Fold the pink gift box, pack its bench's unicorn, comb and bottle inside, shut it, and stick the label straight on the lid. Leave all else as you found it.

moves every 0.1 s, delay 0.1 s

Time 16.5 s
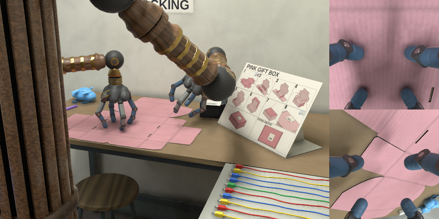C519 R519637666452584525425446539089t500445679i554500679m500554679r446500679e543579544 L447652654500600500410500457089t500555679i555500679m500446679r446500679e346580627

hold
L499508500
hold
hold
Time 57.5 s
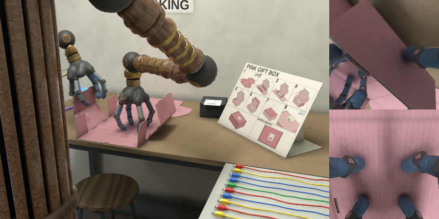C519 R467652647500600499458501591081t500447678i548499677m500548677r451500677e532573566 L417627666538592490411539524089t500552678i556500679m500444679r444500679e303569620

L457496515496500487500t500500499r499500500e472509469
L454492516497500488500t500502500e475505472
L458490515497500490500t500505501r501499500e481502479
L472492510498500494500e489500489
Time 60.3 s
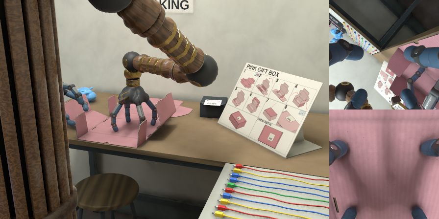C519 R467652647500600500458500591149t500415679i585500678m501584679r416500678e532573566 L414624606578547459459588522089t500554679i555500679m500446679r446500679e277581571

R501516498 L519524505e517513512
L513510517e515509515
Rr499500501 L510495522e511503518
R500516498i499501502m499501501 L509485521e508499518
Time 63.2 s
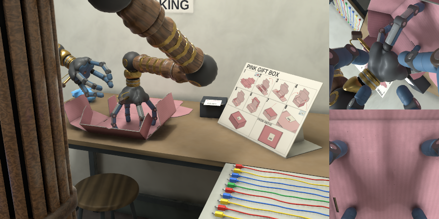C519 R467652647500600500458500591150t500416679i585500679m500586679r415500679e532573566 L435609654581544462452588501064t500541679i543500679m500457679r458500679e302577611

Rm500499500 L509500542474479507500t500495500i495500500m500506500r505500500e512493515
L509500542474479508500t500497500i495500500m500505500r505500500e511491515
Rr497503501 L510502543475479508500t500498499i498500499m500502499r503500499e513490517
L511503543475479508500t500494498i491500497m500508497r509500497e514488518
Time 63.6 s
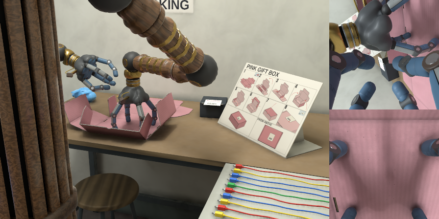C519 R467652647500600500458500591150t500416679i585500679m500585679r415500679e532573566 L439608673587539470451572452045t500531679i533500679m500467679r468500679e307573619

L513506542474479508500t500499500i498500500m500502500r501500500e517488519
L515510543474479508500t500497499i495500498m500505498r505500498e520488520
L517514543475479508500t500502502i502500502m500499502r497500502e524488521
L518515543475479508500t500502501e528487522
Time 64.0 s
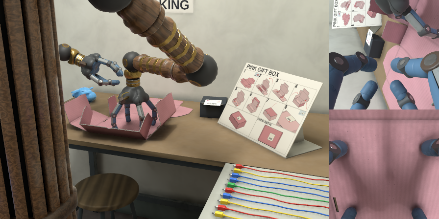C519 R467652647500600500458500591150t500416679i585500679m500585679r415500679e532573566 L444610693590540481464540416037t500528678i528500678m500471678r473500678e315567628

L518523538477481508500e532490518
L518532530480483507500i501500500e534497513
Rm501499500 L515543514488489504500r499500500e531508503
Rr496504500 L511550498496495502500e526518495
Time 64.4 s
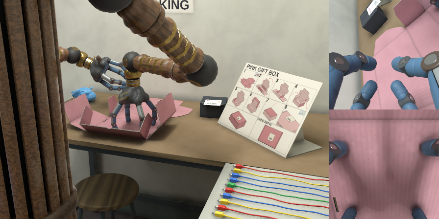C519 R467652647500600500458500591150t500416679i585500679m500585679r415500679e532573566 L452620710589544490487504401040t500530679i530500679m500471679r471500679e329563636

L506537493
L502515496
Ri496504501
hold
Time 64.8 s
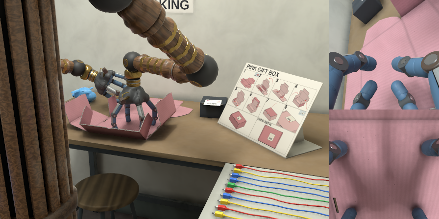C519 R467652647500600500458500591150t500416679i585500679m500585679r415500678e532573566 L455634709589545492491500400040t500530679i530500679m500471679r470500679e335569634

hold
Rm500499501r496503502
hold
Ri496505502 L501501500
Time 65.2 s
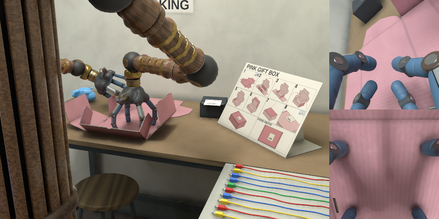C519 R467652647500600501458499591150t500416679i585500678m500585679r415500678e532573566 L454634709589545493492500400040t500530679i530500679m500471679r470500679e335569634

hold
hold
hold
L498500492
L495499485
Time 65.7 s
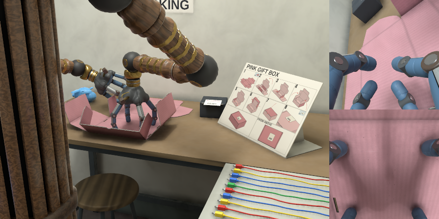C519 R467652647500600501458499591150t500416679i585500678m500585679r415500679e532573566 L455635709589545493492500400040t500530679i530500679m500471679r470500679e336569634

L493495483501501500500
L494489483502502500500
L495487484502503500500
Ri496505502m500499500 L496486484502504500500r500504500e485495499
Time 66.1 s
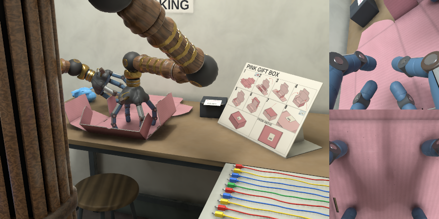C519 R467652647500600501458499591149t500416679i585500679m500585679r415500679e532573566 L452632703589545493490502400040t500530679i530500679m500471679r470497679e327570631

L495485482503504500500e483494498
L494485479503504499500r500506500e480496495
L493486477503504499500
L493489476504505500500r499508500
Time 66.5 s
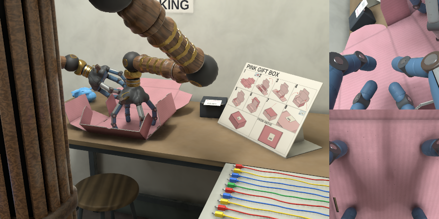C519 R467652647500600501457499590149t500416679i585500679m500585679r416500679e532573566 L450626696589545490485508402040t500530679i530500679m500471679r471495679e319568629

L492492475504505500500r499509500
Rm500498500 L492495474503505499500r498509500
L492497474503504499500r498509501e485503490
L492499474503504499500r497508501e485502490
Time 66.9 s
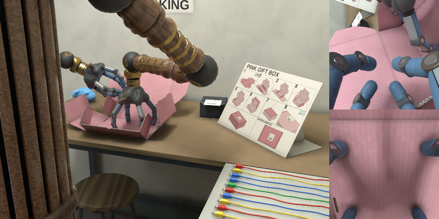C519 R467652647500600501457499590149t500416679i585500679m500585679r415500679e532573566 L446621686588546487477516404040t500530679i530500679m500471679r472498678e310568625

Rr496504501 L492501474503505499500r496507501
L492503474503505499500
L492506474503505499500
L492509475503505499500r495504501
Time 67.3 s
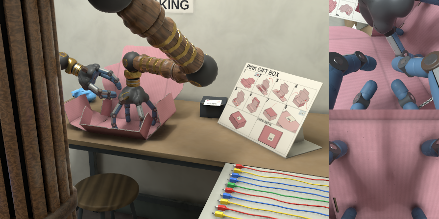C519 R467652647500600500457500591149t500416679i585500679m500585679r415500679e532573566 L442621675588545484471522407040t500530679i530500679m500471679r472503678e304570619

Ri496505502 L492511477503505499500r495503502e491506488
L493511481503504499500r495501502
L495511487502503498500
Rm501499500 L498510492502502498500r496500501
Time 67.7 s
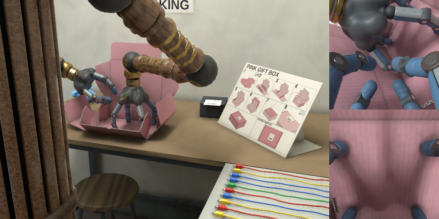C519 R467652647500600500458500591149t500416679i585500679m500584679r415500679e532573566 L439624665587545481466528410040t500530679i530500679m500471679r471504679e299572614

L500508497501501499500r495500501
L501505499
Lr491501503
hold
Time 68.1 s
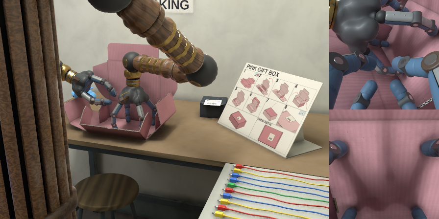C519 R467652647500600500458500591149t500416679i585500679m500584679r415500679e532573566 L438626663587545481465531412039t500530679i530500679m500471679r474500677e299574611

R501514499t500498500i498504502m500501500r494503501 Lr490501503
R501502499i499504502m500502500 Lr489502503
R500486498t500503500i496502501m500497500r500501501
R496464494t500510500i492499499m500491500r509499499e508488504 Lr487501504
R491448487t500513500m500488500r509498499e510484505
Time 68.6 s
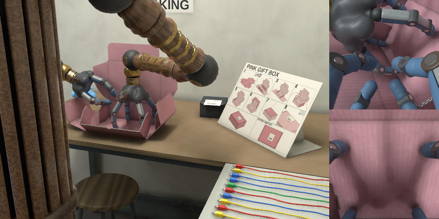C519 R467647647500600500458500591148t500416679i582503680m500584679r412502680e533573566 L438626664587545481465531412039t500530679i530500679m500471679r475501677e298574611

R481454474501499500500i491498499m500488500r509498499e507492500 L500503498499501498500m499499500r484500505
R470469461503499499500i489499500m500488500r511499500e502502495 L501504499m500499500r484500505
R464486453505500498500t500502500i488500500m500488500r512499500e497511491 L501504500r484501504
R462498450506500497500t500504500i488500500m500488500r512500500e493516490 Lr484501504
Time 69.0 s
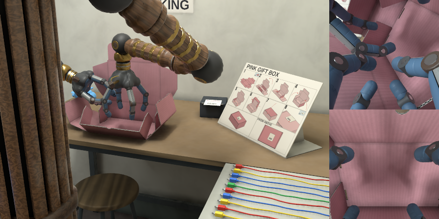C519 R457630634501600504457497590122t500427679i570500679m500569679r426500679e536570566 L438625663587545480464531412040t500530679i530500679m500470679r473500678e298574611

R462504449506500497500t500509500i488500500m500488500r512500500e489518491
R462504450507500497500t500512500i490500500m500495500r512500500e486517494 Lr484501504
R461504450507500497500t500512500i495500500m500495500r511500500e488505507
R462506452507500497500t500505500i496500500m500497500r505500500e486500515 Lr484501504
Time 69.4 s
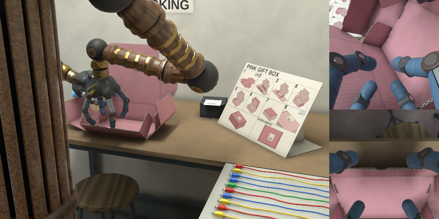C519 R441631612506599515457488590100t500438679i557500679m500558679r440500679e532577561 L438625663587545480464531412040t500530679i530500679m500470679r472500679e298574611

R465517461506499498500t500505500r504500500e480508511 Lr484501504
R468529472505499498500i495500499m500496499r504500499e476517504
R478537488t500508498i488500497m500489497r511500497e480515500
R487537502t500501500i498500500m500498500r502500500e488510498 Lr483501504
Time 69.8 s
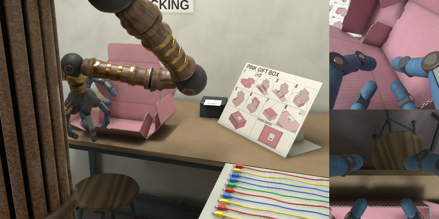C519 R426641598509596525456482588089t500444679i553500679m500554678r446500678e523581566 L438625663587545480464531412040t500530679i530500679m500470679r472500679e298574611

R495524505i504500501m500503501r498500501e496505498
R500508502500500501500t500498501r495500502
hold
Lr482501504
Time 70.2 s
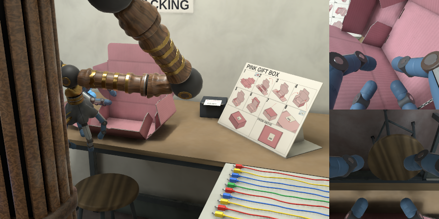C519 R424649599509596525456482588089t500445679i554500679m500554679r446500679e520583565 L438625663587545481464531412040t500530679i530500679m500470679r472500679e298574611

R501500501
R503500509
R506500517 Lr482501504
R507500518
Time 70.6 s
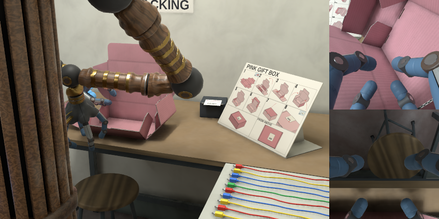C519 R425649602509597524456482588089t500445679i555500679m500554679r446500679e520583565 L438625663587545481464531412040t500530679i530500679m500470679r471500679e298574611

R507499515
R506497513 Lr481501504
R505495513
R505492511
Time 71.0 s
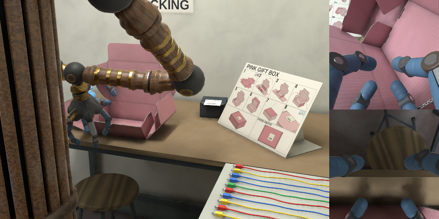C519 R427648609509597524456482588089t500445679i555500679m501554679r446500679e522581567 L438625663587545481464531412040t500530679i530500679m500470679r471500678e298574611

R505490509m498502500 Lr481501505
R504490510e503493506
R504490511e502492506
R505492511e502494504
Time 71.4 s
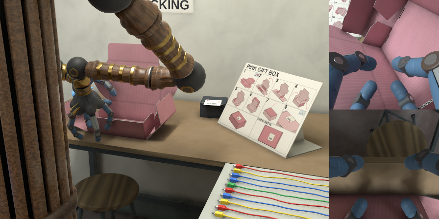C519 R429644614509597524456482588088t500445679i555500679m501554679r446500679e523579569 L438625663587545481464531412040t500530679i530500679m500470679r471500679e298574611

R506493511e503495504
R505494511m498503501
R504495510 Lr481502504
R503497507
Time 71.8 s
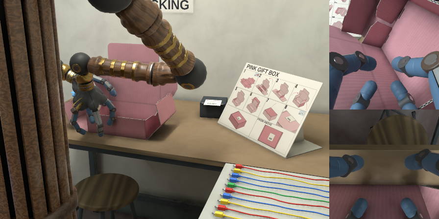C519 R431641618509597524456482588088t500445679i555500679m501553679r446500679e524576571 L438625663587545481464531412040t500530679i530500679m500470679r470500679e298574611

R502498504 L500506499501502498500
R502499502m497504500 L497507493509510494500
Rm496505500 L493509487518518489500
L491511486522520486500r483504504e512523484
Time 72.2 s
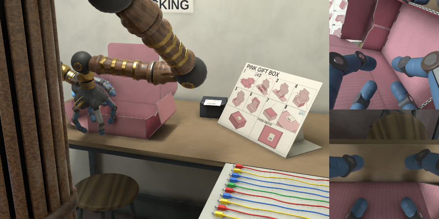C519 R431641620509597524456482588087t500445679i555500679m501552679r446500679e524576571 L437626661587543477458542420040t500530679i530500679m500470679r469498679e299575610

Rm496506501 L491512487520518487500
L496510491512511491500r485507503
L503508494504505496500r486508503
Rm498505500 Lr489509502
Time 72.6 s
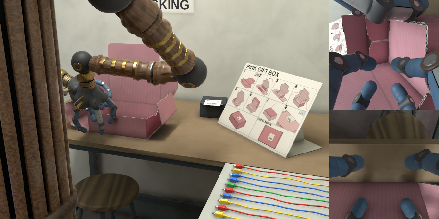C519 R431641620509597525456482588089t500445679i555500679m499555679r446500679e524576571 L434627657587539470451567444038t500528678i530500679m500470679r465497680e301582604

L504508498t500503501r490509502
Lr491509502
Rm499503500 L502507498t500504501r491510502
R501499496500501501500t500503500i497500500m500499500r503500500 Lt500505501r492510502
R507495478499504504500t500508500i491500500m501492500r509500500 Lr493511502
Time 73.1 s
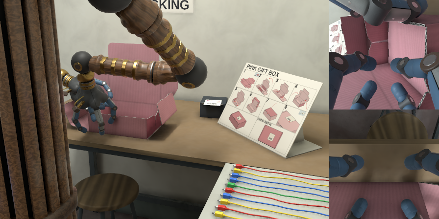C519 R432641620509597525456482588091t500445679i555500679m499556679r446500679e524576571 L434628656587540470450567445038t500527678i530500679m500470679r466497680e301582605

R515492460498507508500t500512500i488500500m501488500r512500500e527505467 Lt500506502r493511502
R530493461497509512500t500505500i494500500m501488500r506500500e548485464 L502507497498501498500r493512502
R545496472496511514500t500505500i495500500m500495500r505500500e564462465 Lt500506502r494512501
R549499479495512514500t500501499i498500499r502500499e562461457 Lr495512501
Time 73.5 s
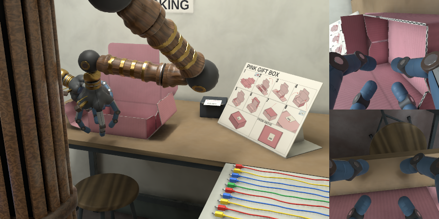C519 R438638608501598522467479592071t500456679i545500679m500546679r456500679e536575560 L434628656587539470450567445039t500528678i530500679m500470679r467498680e301582605

R545499482495511513500t500505499i492500498m500495498r508500498e549475446 Lr496511500
R542499484496511513500t500501500i498500500m500498500r501500500e538485438 Lt500505502r497511500
R542499484496510513500t500503500i495500499m500494499r505500499
R543500484496510513500t500499501i502500501m500500501r497500501 Lt500505502r497511500
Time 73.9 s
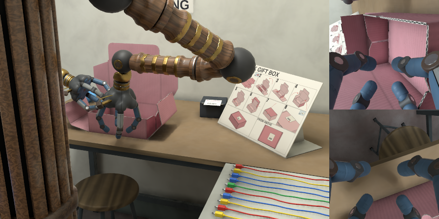C519 R457638600484597518487480597063t500459678i540500678m500542678r460500678e559563537 L435628656587540469450567445040t500529678i530500679m500470679r468499680e301582605

R545500484496511513500
R547500482496512514500 Lr497510501
R551500481495512515500
R555500482495514516500
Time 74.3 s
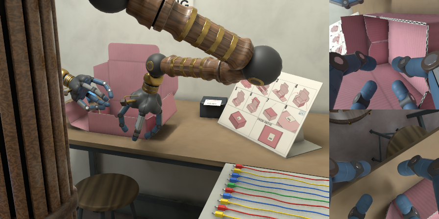C519 R477638593468593516507485599063t500458679i541500679m500542679r458500679e569556506 L435628656586540469450567445040t500530679i530500679m500470679r471502678e301582605

R560500487493517519500 Lr494507501
R558499502491520520500
R548496526488523520500 Lr493506502
R536496546485523519500e499514529 Lt500506502r493505502
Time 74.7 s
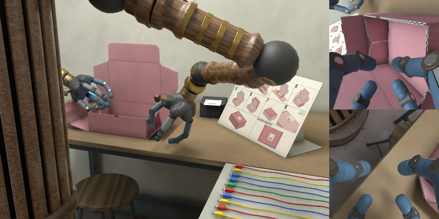C519 R501637589448583518534501594064t500458679i542500679m500542679r458500679e570550482 L435628656586540469450567445040t500529679i530500679m500470679r472503678e302582606

R525496557484522517500e500515546 Lr493504502
R519495561485522515500e499513551
R516495561486521514500e497511551 Lr492503502
R510498560487519512500e495510552
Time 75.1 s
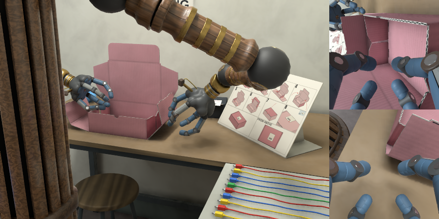C519 R514635612433571520559534573064t500458679i542500679m500542679r458500679e569556498 L435628656586540469450566445040t500529679i530500679m500470679r472503678e302582605

R497504559490515509500e491511553 Lr491503503
R489506547494509506500e490509543 Lr491502503
R491503523498504502500 Lt500507502r490502503
R496500505 Lr490502503
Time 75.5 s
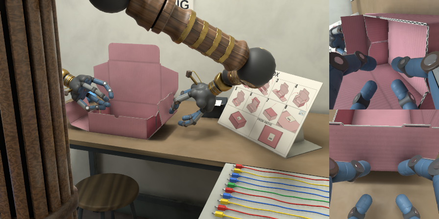C519 R515635637427564524565555552064t500458679i542500679m500542679r458500679e565560520 L435628656586540469450566444039t500529679i530500679m500470679r472502678e302582605

hold
Lr489502503
Lt500508502r489501503
hold
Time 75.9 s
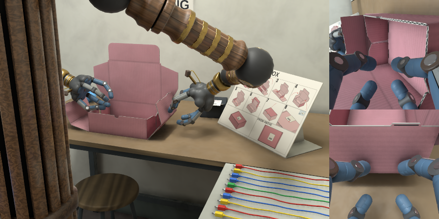C519 R514635638428564525566554552064t500458679i542500679m500542679r458500679e565560521 L435628656586540469450566444039t500529679i530500679m500470679r471501679e302582605

R497501500
R496501500 Lt500509503r490502502
R497500500
hold
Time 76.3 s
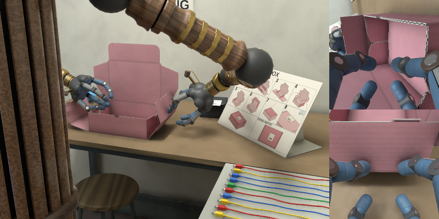C519 R514636639428564525566554552064t500458679i542500679m500542679r458500679e565560521 L435628656586539468450566444039t500529678i530500679m500470679r471500679e302582605

hold
Lt500509502
hold
R490499503501500501500t500499500
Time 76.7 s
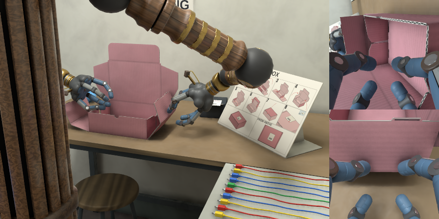C519 R513636639428564525566554552064t500458679i542500679m500542679r458500679e565560521 L435628656586539469450566445040t500529679i530500679m500470679r469499679e302582606

R474500508501501503500 Lt500509503r492504502
R468500510501501504500e492510509
R477500507502500504500 Lt500509503
R485500504
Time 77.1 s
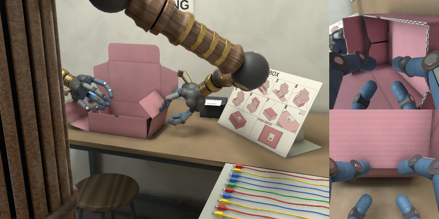C519 R504635642425560526564556552065t500457679i542499679m500542679r458500679e563563523 L435628656586540468449566445041t500530679i530500679m500470679r469500679e302581606

R487498504500500498500t500501500
R484495505498500494500 Lr493504502
R480493507496500490500
R475496508494500486500i502498501e512466530
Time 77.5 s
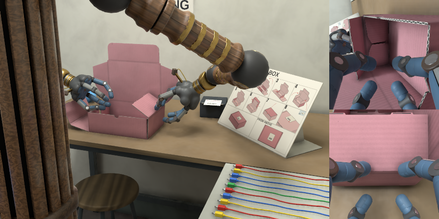C519 R499634643427564526566554552063t500458679i541502678m500542679r458500679e563563525 L435628656586540468449566445041t500531679i530500679m500470679r469499679e302581606

R475498508493499484500e511459539 Lt500507502
R475504506492498482500t500505500i503495504m500495500r505500500
R477510503491498479500 Lr494505502
R481515501491498479500t500505500i509491508m500495500r505500500 Lt500506502
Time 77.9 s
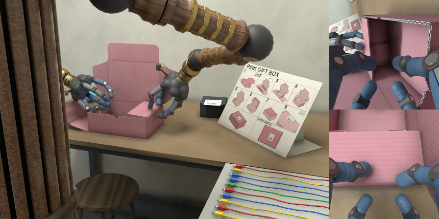C519 R493632647446582521579540546059t500461679i529509670m500540679r460500679e568546538 L435628656586540468449566445042t500531679i530500679m500470679r469499679e302581606

R484519500490498480500t500505500i510491509m500495500r505500500
R487522498489498480500t500505500m500495500r505500500e479475555 Lr495505501
R488526496488498481500t500505500m500495500r505500500e474482554 Lt500505502r496505501
R491529495488498483500t500505500i515489514m500494500r505500500e472491548 Lt500505501
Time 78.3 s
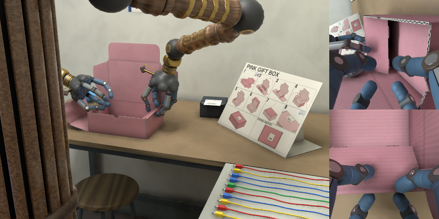C519 R490634648474595514588518544047t500467679i523512664m500534679r466500679e565529557 L435627656586540469449566445041t500531679i530500679m500470679r468499680e302581606

R494532494489499486500t500505500m500494500r501500500e473499540 Lr497506501
R496533492489500489500t500505500i519487518m501500500e474505534 Lr497506500
R497535490489500491500t500505500i525487519 Lt500506502
R499537490490500494500t500505500i526486521
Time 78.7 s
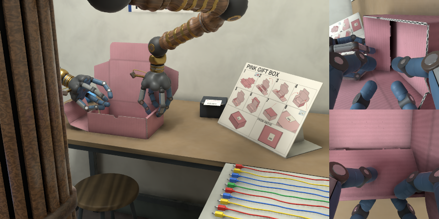C519 R489636650495600508590501544039t500473679i519514657m497532680r466501680e556520573 L434628656586539469450566444040t500529678i530500679m500470679r470500679e302582606

R501538489492501498500t500505500i527485523 Lr496506501
R503537488493501500500t500501500i529484525m503497499
R502500500500500501500t500507496i521484525m503485494r514498494e501500499 L502501500500500500500
Rt500514491i512484524m503474487r526498487
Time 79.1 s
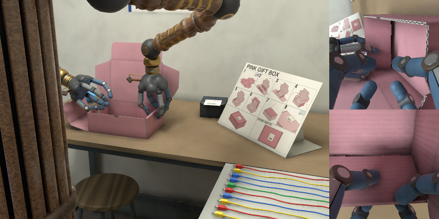C519 R489638650504600507589493545036t500478679i519516652m498534680r465502680e551520579 L434627656586540469449566445041t500530679i530500679m500470679r471500678e302582606

Rt500520488i490492502m502467482r532499483 Lr494505502
Ri480498491m501476486r524498487 L500501498t500502501r494503502
Rt500513493i484499493m502484492r515497493 Lt500501500r494502502
Ri495499499r512495495 Lr495501502
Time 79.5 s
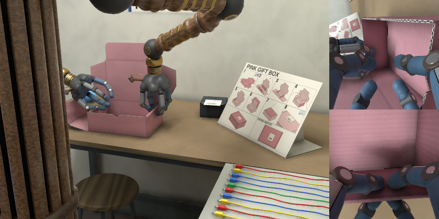C519 R490638650501600507590496544009t500487673i518501667m497516672r483503671e552519577 L435627656586541469449566445045t500534680i530500679m500470679r469504679e301581606

Ri499500501m504487494r512494495 Lt500499499r497500501
Rr511496494 Lt500498500r498499501
Rt500506497m502494497r505497497 Lt500498500
Rt500500499i500500499m500500499r500500499 Lr499499500
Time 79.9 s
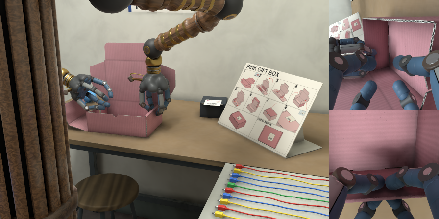C519 R490638650501600506590496544009t500487674i517500668m497516673r483503673e552519578 L435627656586540469449566445042t500532680i530500679m500470679r468502680e301581605

Rt500499499i501500499m500501499r499500499 Lt500499499
Rt500498499i502500499m500502499r499500499 Lt500499499
Rt500498500i503500501m501502500r499499500 Lr499500500
Ri502500501
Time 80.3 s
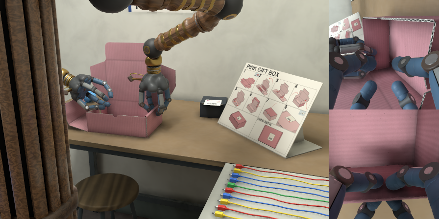C519 R489638650501600507590496544015t500484674i518500667m495519673r480505673e552519578 L435627656586540469450566444040t500530679i530500679m500470679r469500679e301581605

R500500499499500500500i500500501
R499500499498499501500t500501499i498500499m503499499r501498498
R499499499498499502500i497500499r502498498 Lr499501500
R498499499497499503500i496500499 Lt500500501
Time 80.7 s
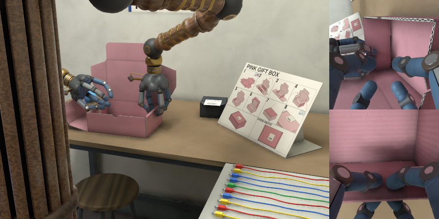C519 R489638650500600505590498545018t500483675i518500668m495521673r478505674e552519578 L435627656586540469449566444040t500530678i530500679m500470679r469500679e301581605

R498499499497499503500t500502499i495500499m504498499r503498498
R498499499498499502500 Lr499501501
R498499499498499501500i495501499r504497498
R498500499499499501500m505497499 Lr499502501
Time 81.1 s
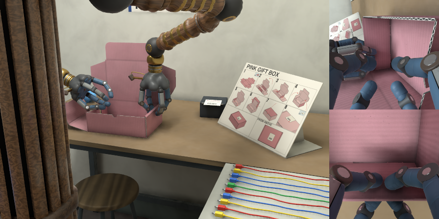C519 R489638650497600501589503546018t500483675i516499668m495521673r478505673e552520578 L435627656586540469449566445040t500529679i530500679m500470679r470499679e301581605

R499500500t500502499i495501498 Lt500501500
Rr505497498 Lr500502500
Ri495502497m506496499
Rr505497498 Lr500502500
